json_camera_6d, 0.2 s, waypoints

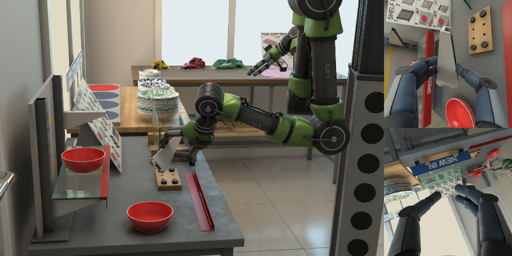R 248 -229 2002, -75 61 -26, 29 -4 -95, 25, tips 0 -22 145, 12 21 146, -12 20 146. L -63 65 1480, -69 39 61, 63 74 24, 26, tips 0 19 144, 12 -23 146, -12 -26 145. Base. Camera 591, 2 -96 -28
{"right": {"position": [0.248, -0.229, 2.002], "rotation": [0.596, 0.789, 0.152, 0.294, -0.039, -0.955], "gripper": 0.025, "thumb": [0.000, -0.022, 0.145], "index": [0.012, 0.021, 0.146], "middle": [-0.012, 0.020, 0.146]}, "left": {"position": [-0.063, 0.065, 1.480], "rotation": [0.354, -0.546, 0.759, 0.630, 0.739, 0.238], "gripper": 0.026, "thumb": [0.000, 0.019, 0.144], "index": [0.012, -0.023, 0.146], "middle": [-0.012, -0.026, 0.145]}, "base": [0.000, 0.000, 0.000]}

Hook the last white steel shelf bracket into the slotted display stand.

{"right": {"position": [0.248, -0.228, 2.002], "rotation": [0.596, 0.789, 0.151, 0.294, -0.039, -0.955], "gripper": 0.025, "thumb": [0.000, -0.022, 0.145], "index": [0.012, 0.021, 0.146], "middle": [-0.012, 0.020, 0.146]}, "left": {"position": [-0.078, 0.063, 1.463], "rotation": [0.407, -0.541, 0.736, 0.594, 0.769, 0.237], "gripper": 0.011, "thumb": [0.000, -0.003, 0.135], "index": [0.012, -0.003, 0.138], "middle": [-0.012, -0.005, 0.138]}, "base": [0.000, 0.000, 0.000]}
